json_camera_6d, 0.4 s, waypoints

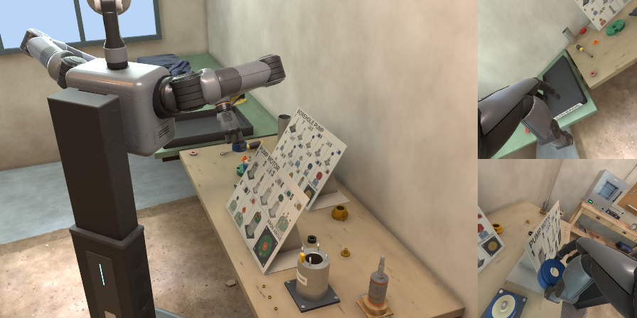R -4 -54 1815, 19 84 50, 20 47 -86, 35, tips 16 10 124, 26 77 125, 6 45 63, -14 42 56. L -492 -258 2179, -7 77 63, -87 26 -42, 49, tips 16 -1 124, 28 -91 125, 6 -44 75, -13 -41 66. Base. Camera 1857, -2 -88 -48
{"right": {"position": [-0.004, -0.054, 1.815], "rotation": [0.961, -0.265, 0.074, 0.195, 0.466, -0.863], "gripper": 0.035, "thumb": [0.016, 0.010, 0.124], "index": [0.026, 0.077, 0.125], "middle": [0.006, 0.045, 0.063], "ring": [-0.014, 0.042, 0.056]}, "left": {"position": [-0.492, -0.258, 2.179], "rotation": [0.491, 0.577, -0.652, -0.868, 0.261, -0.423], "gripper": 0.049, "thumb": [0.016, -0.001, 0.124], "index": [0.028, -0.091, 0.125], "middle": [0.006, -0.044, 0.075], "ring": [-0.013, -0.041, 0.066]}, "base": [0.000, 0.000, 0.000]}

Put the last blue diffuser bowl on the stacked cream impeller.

{"right": {"position": [-0.002, -0.032, 1.901], "rotation": [0.960, -0.267, 0.083, 0.206, 0.474, -0.856], "gripper": 0.020, "thumb": [0.020, 0.023, 0.123], "index": [0.025, 0.064, 0.123], "middle": [0.006, 0.045, 0.063], "ring": [-0.013, 0.042, 0.056]}, "left": {"position": [-0.491, -0.258, 2.178], "rotation": [0.491, 0.577, -0.653, -0.868, 0.261, -0.423], "gripper": 0.049, "thumb": [0.017, -0.001, 0.124], "index": [0.028, -0.090, 0.125], "middle": [0.006, -0.044, 0.075], "ring": [-0.013, -0.041, 0.067]}, "base": [0.000, 0.000, 0.000]}
